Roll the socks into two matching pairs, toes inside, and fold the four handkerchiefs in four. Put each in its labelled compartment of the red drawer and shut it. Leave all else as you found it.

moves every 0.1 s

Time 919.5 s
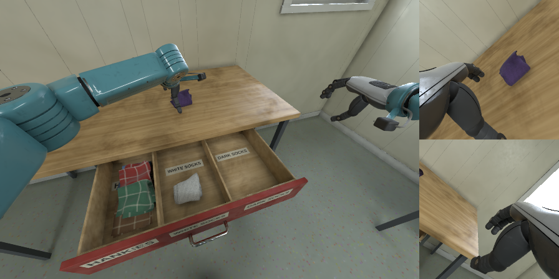C545 R587561348492586550486450585059t515510624i521584625m504584625e623569248 L462576384493598516543517411096t515528614i521379614m504378616e424538302 E500545

L490500497500499500500 B501498494
L486500496500498500500 B501498492
L483500495500497500500 B501498490
L481500495500497500500 B502497488
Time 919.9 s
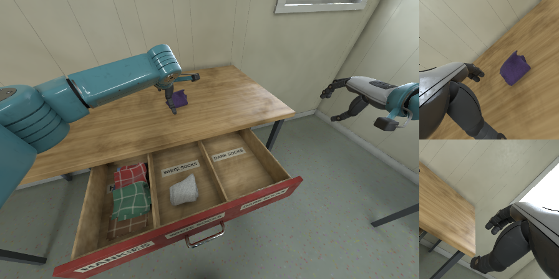C545 R587561348492586550486450585059t515510624i521584625m504584625e623569248 L456576382492598516546518413096t515528614i521379614m504378616e419538301 E500545

L479500494500497500500 B502496487
L477500493499497500500 B502496486
L475500492499497500500 B503496484
L473500491500497500500 B503496482
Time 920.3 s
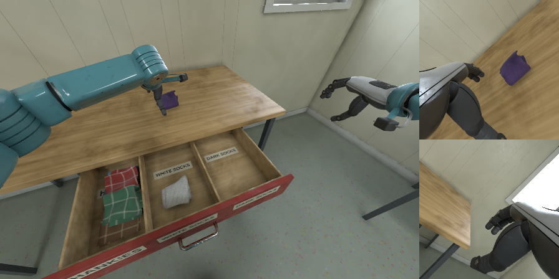C545 R587561348492586550486450585059t515510624i521584625m504584625e623570248 L446576380492599515549517415096t515528614i521379614m504378616e411539299 E500545

L471501490500496500500e476498490 B503495482
L469500488500496500500 B503495481
L468499487500496500500 B503495480
L467500487500495500500 B503495479
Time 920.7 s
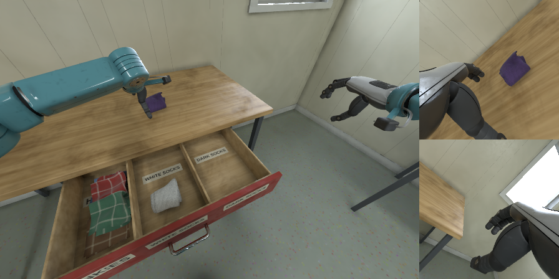C545 R587561348492586550486450585059t515510624i521584625m504584625e623569248 L433576375491598515554518418096t515528614i521379614m504378616e400539294 E500545

L466500486499495500500 B503494478
L466500485499495500500 B503494477
L466500483500495501500e476498482 B504494477
L465500483500495500500e476497481 B504494477
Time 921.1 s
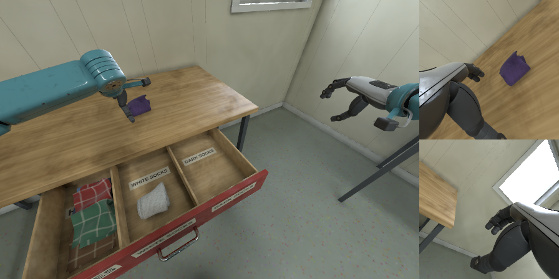C545 R587561348492586550486450585059t515510624i521584625m504584625e623570248 L419576368489598514560518422096t515528614i521379614m504378616e389539287 E500545

L465500482500495500500 B504494477
L465500481499495500500 B503494477
L465499481500495500500 B503494476
L466500480500495500500 B504493476
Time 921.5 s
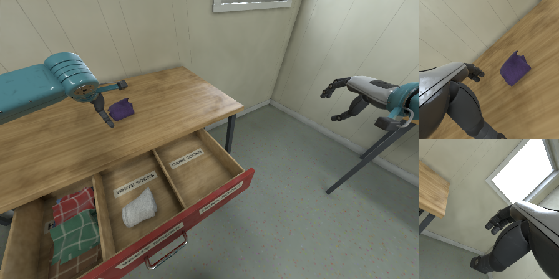C545 R587561347492586550486450585059t515510624i521584625m504584625e623569248 L404576360489598513566518427096t515528614i521379614m504378616e380539278 E500545

L467501480499495500500 B504494477
L468501480499495500500 B503494478
L469500479500495500500 B503494478
L470499479500495500500 B503494478
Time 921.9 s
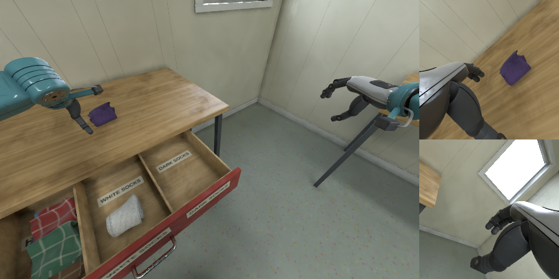C545 R587561347492586550486450585059t515510624i521584625m504584625e623569248 L390576352488598512571517431096t515528614i521379614m504378616e372540268 E500545

L472500480500496500500e487496476 B503495479
L473500480500496500500 B503495480
L475499481500496500500 B503495481
L477501482499496500500 B503495482
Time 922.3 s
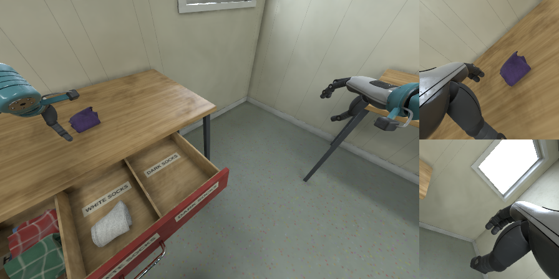C545 R587561347492586550486450585059t515510624i521584625m504584625e623569248 L378576343487598512575517436096t515528614i521379614m504378616e367539258 E500545

L478501483499496500500 B503496484
L480500483500497500500 B503496485
L482500484500497500500 B502496486
L484500487500497500500 B502497487
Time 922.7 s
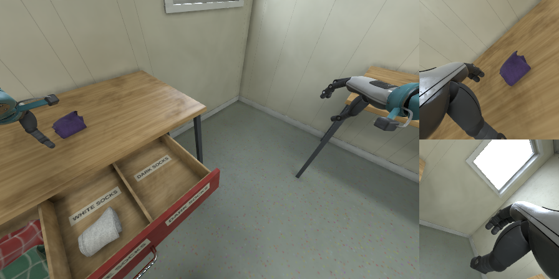C545 R587561347492586550486450585059t515510624i521584625m504584625e623569248 L369576336487599511578517440096t515528614i521379614m504378616e364539249 E500545

L487499488500498500500 B502497489
L488500490500498500500 B501498491
L491500491 B501498492
L492500493500499500500 B501498494
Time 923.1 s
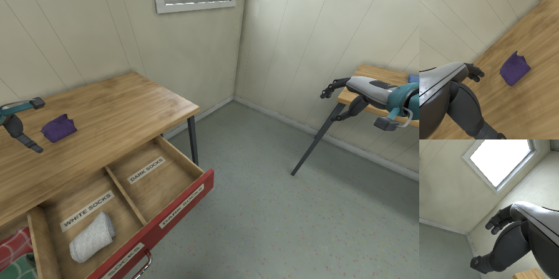C545 R587561347492586550486450585059t515510624i521584625m504584625e623569248 L364576332486599510580517442096t515528614i521379614m504378616e362539244 E500545

L494500495500499500500 B501499496
L496500497 B500499497
hold
hold
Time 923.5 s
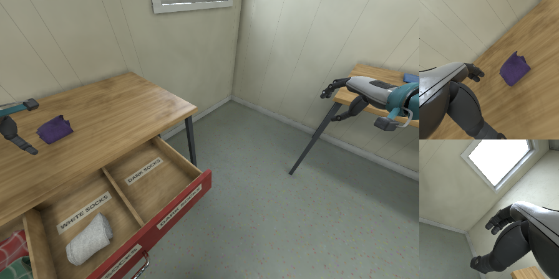C545 R587561347492586550486450585059t515510624i521584625m504584625e623569248 L362576330486599510580517443096t515528614i521379614m504378616e362539242 E500545

hold
hold
L496500509
L491500519500499500500
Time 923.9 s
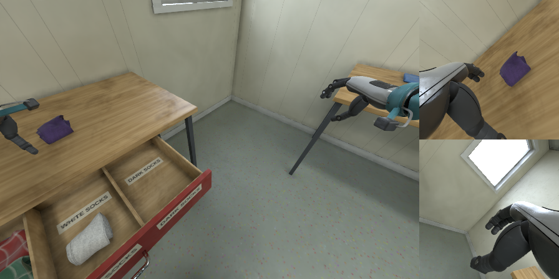C545 R587561348492586550486450585059t515510624i521584625m504584625e623569248 L362576332486599510580517443096t515528614i521379614m504378616e362539244 E500545

L488501525499498499500
L487501527
L485500529500498499500
L484501530
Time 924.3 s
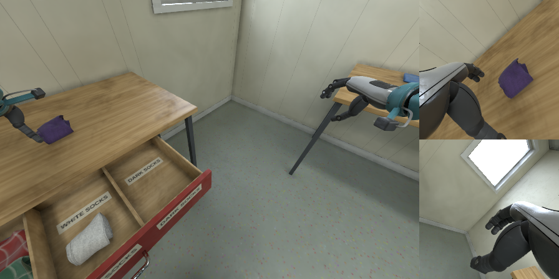C545 R587561347492586550486450585059t515510624i521584625m504584625e623569248 L356577343488599509582515445096t515528614i521379614m504378616e365540254 E500545

L483502531500498500500
L483502530499498500500i500499499
L483503529499498499500t500499500i500500501
L482506528499499498500t500499501i500501502m500501501
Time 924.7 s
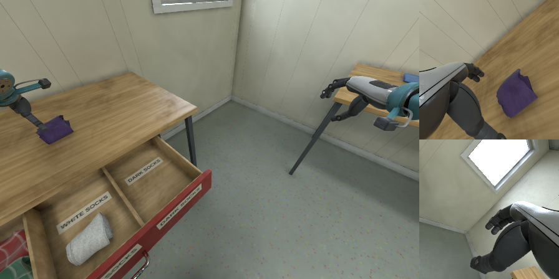C545 R587561347492586550486450585059t515510624i521584625m504584625e623569248 L349578356489599506584512447096t515528614i521378614m504378616e371540266 E500545

L483510527499499497500t500497502i500502501m500502501
L484513525499499497500t501499501i500502501m500501501
L486514521499499497500
L488513517499499498500
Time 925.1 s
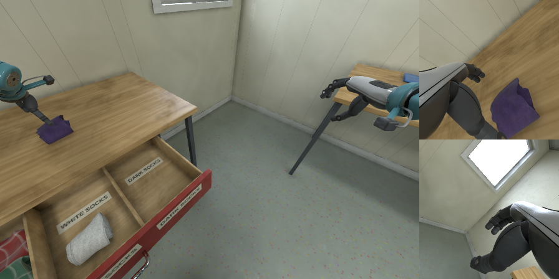C545 R587561347492587550486450585059t515510624i521584625m504584625e623569248 L343583366495600503585506448096t515526615i521380615m504379617e381541279 E500545

L493508510499500499500
hold
hold
hold
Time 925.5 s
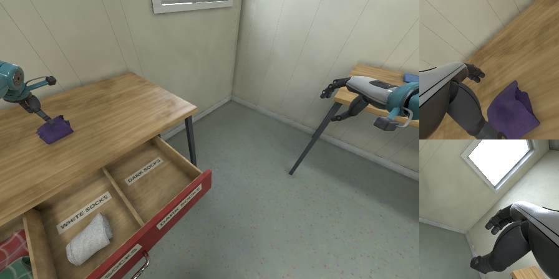C545 R587561347492586550486450585059t515510624i521584625m504584625e623569248 L341585368496600502585505448096t515526615i521380615m504379617e386541284 E500545

hold
hold
L500507500500500499500i500501501m500501501
L500514499t500497502i500504502m500503501
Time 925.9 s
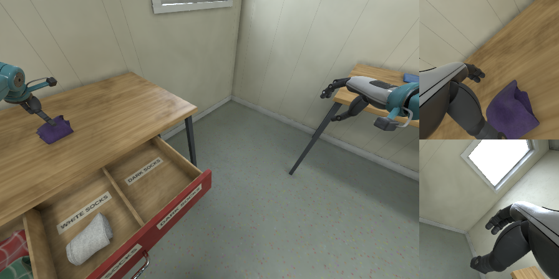C545 R587561347492586550486450585059t515510624i521584625m504584625e623569248 L341587368496600502585504448096t515526615i521381616m504380617e386541284 E500545

L500518499499500498500t500499500i500501500m500501500
L500518499498500498500t500496501i500503501m500502500
L501517500498500498500t500499500i500500501m500501501
L501517500499500498500i500499500m500500501
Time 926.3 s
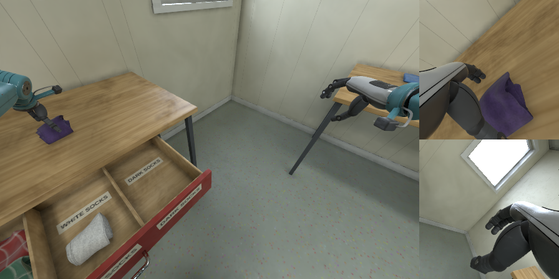C545 R587561347492587550486450585059t515510624i521584625m504584625e623569248 L341594368499600500585501448096t515523616i521383617m504382618e388544286 E500545

L501514500t500496502i500502501m500502501
L500512499t500499501i500503502m500503502
L500510500t500498501i500502501m500501500
L499510500t500497502i500503502m500501501
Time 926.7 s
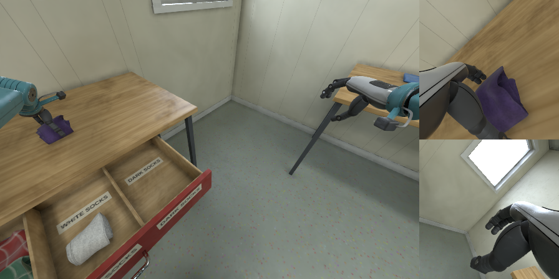C545 R587561347492586550486450585059t515510624i521584625m504584625e623569248 L342599368500600500585500447096t515521618i521385619m504384619e389547287 E500545

L500510500t500498502m500503502
L500510500t500500501i500501501m500501501
Lt500502499i500501501m500501501
Lt500500499
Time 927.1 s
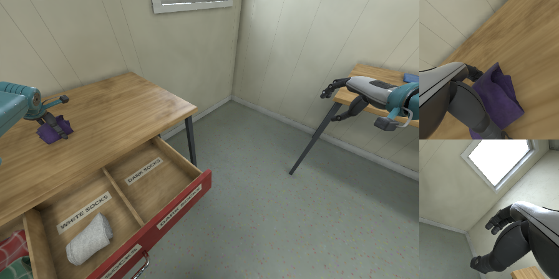C545 R587561347492586550486450585059t515510624i521584625m504584625e623569248 L342602368500600500585500447096t515520619i521387620m504385621e391548287 E500545

Lt500495502i500504502m500503501
Lt500497502i500503502m500504503
Lt500498502
Lt500501500m500499500
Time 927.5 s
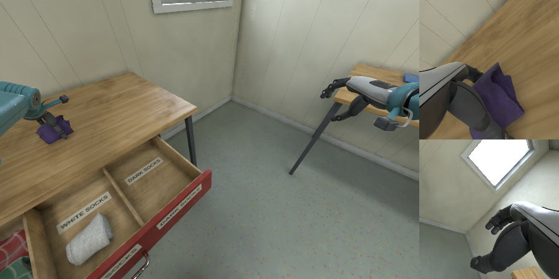C545 R587561347492586550486450585059t515510624i521584625m504584625e623569248 L342602368500600500585500447096t515517620i521390622m504389623e391548287 E500545

Lt500494502i500505502m500502500
Lt500496502i500503502m500504502
Lt500498501i500503501m500503501
Lt500495502i500505502m500503501
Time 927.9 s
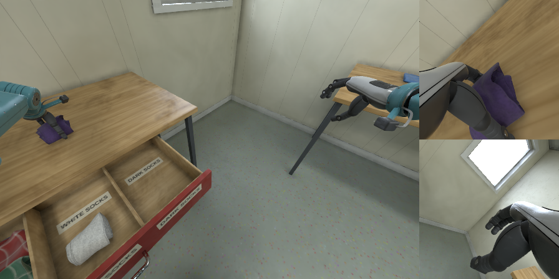C545 R587561347492586550486450585059t515510624i521584625m504584625e623569248 L342602368500600500585500447096t515514622i521394624m504392624e391548287 E500545

Lt500500501i501500500m500501500
Lt500498500i500501500m500501500
Lt500501500i500499500m500501501
Lt500497501
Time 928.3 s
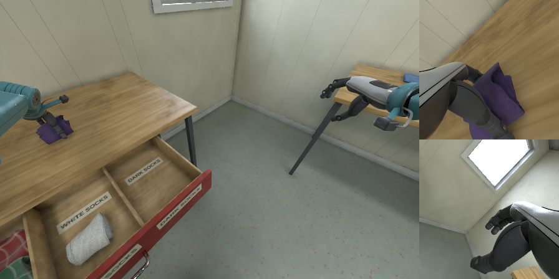C545 R587561347492586550486450585059t515510624i521584625m504584625e623569248 L342602368500600500585500447096t515512623i521394624m504393624e390548287 E500545

Lt500492503i500504502m500502501
Lt500497501i500503501m500503500
Li500503501m500504500
Lt500495501m500502501
Lt500489502i500505502m500503501
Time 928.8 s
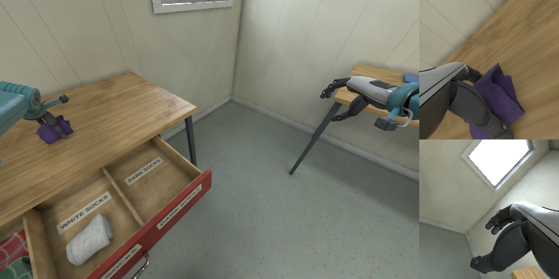C545 R587561347492586550486450585059t515510624i521584625m504584625e623569248 L342602368500600500585500447095t515507625i521398625m504397625e390548287 E500545

Lt500485502i500508502m500504501
hold
Lt500493501
Lt500496500i500500499m500502500
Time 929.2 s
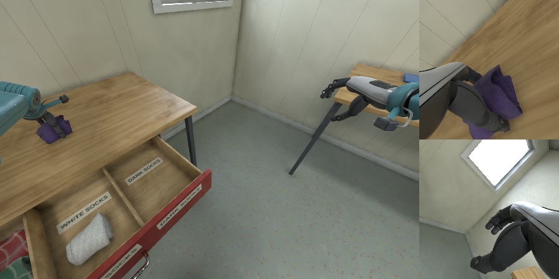C545 R587561347492586550486450585059t515510624i521584625m504584625e623569248 L342602368500600500585500447074t515493627i521408628m504400626e391548287 E500545

hold
hold
Lt500498500i500498500m500501500
Lm500501500
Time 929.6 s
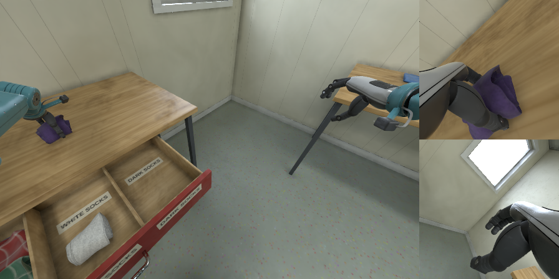C545 R587561347492586550486450585059t515510624i521584625m504584625e623569248 L342602368500600500585500447070t515491626i521410628m504402626e391548287 E500545

hold
Lm500501500
hold
hold
Lm500501500
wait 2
Lt500498499i500501499
hold
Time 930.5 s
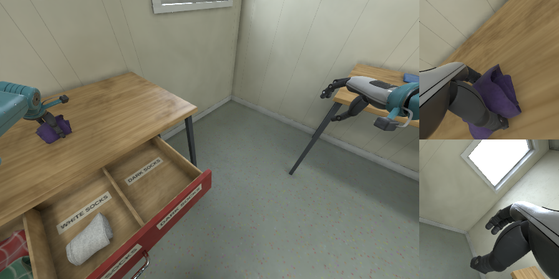C545 R587561347492586550486450585059t515510624i521584625m504584625e623569248 L342602368500600500585500447069t515490626i521409628m504403626e391548287 E500545

Lt500498499i500501499
Lt500497499i500503499m500503499
Lt500496499i500504499m500505499
Lt500494499i500505499m500506499
